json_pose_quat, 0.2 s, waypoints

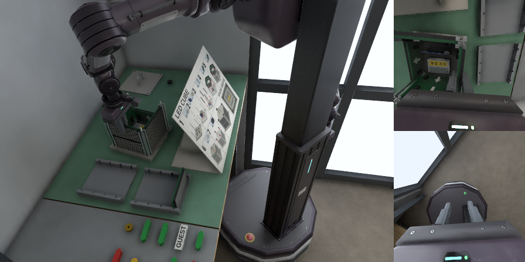R -40 -258 592, 0 0 -100, -100 0 0, 40. L 295 497 958, 0 0 -100, -51 86 0, 11. Base. Camera -521 695 1724, 59 -37 -72, -59 -80 -8
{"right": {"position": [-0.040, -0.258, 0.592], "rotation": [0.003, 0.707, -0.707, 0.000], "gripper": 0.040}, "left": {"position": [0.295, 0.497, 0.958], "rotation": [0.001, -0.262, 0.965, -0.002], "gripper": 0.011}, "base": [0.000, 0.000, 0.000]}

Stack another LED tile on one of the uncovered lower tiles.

{"left": {"position": [0.294, 0.497, 0.951], "rotation": [0.002, -0.262, 0.965, -0.002], "gripper": 0.000}}
